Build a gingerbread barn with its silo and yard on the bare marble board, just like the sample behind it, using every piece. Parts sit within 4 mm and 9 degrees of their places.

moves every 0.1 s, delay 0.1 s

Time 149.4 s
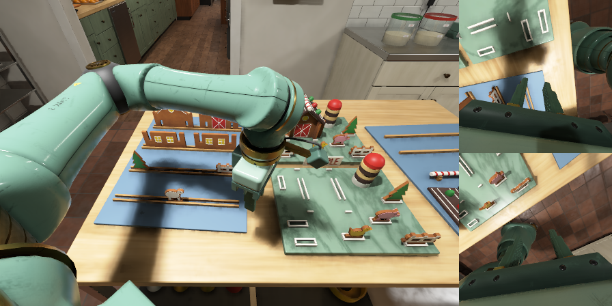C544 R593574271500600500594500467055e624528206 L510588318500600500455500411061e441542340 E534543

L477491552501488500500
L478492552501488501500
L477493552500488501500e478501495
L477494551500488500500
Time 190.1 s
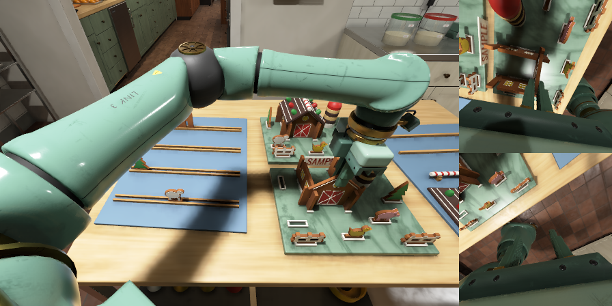C544 R593574271500600500594500467055e624528206 L558588324500600499500499400006e486533330 E534543

L499504499
hold
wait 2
L500499500
hold
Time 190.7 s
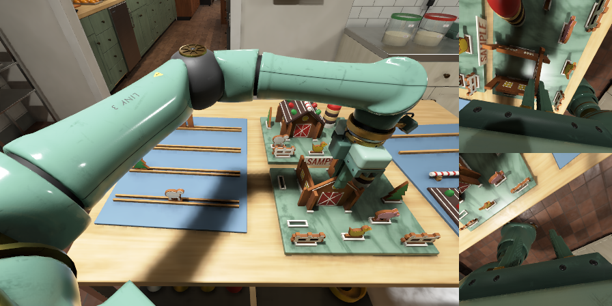C544 R593574271500600500594500467055e624528206 L558589324500600500500500400006e486534330 E534543

hold
hold
L499500499500500500517
hold
hold
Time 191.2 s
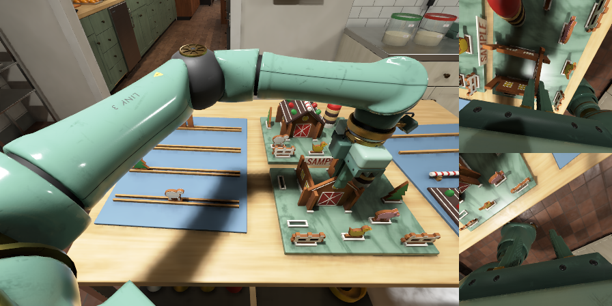C544 R593574271500600500594500467055e624528206 L558589324500600499500499400015e487534330 E534543

hold
L500499500
L500494500
L500487500
L498478501
